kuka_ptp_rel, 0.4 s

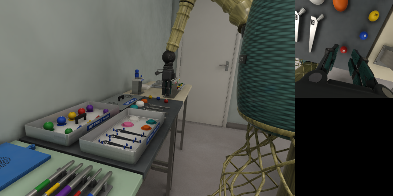R joints 148 36 -23 128 -62 -16 30, 469 -509 77, 0 0 -100, -15 -99 0, 40. Torso joints 704. Base. Camera 403 613 320, 17 -95 -25, -98 -18 4

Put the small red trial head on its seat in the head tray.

PTP_REL {A1 -0.45, A2 0.10, A3 -0.04, A4 -0.30, A5 1.23, A6 0.43, A7 -1.32}
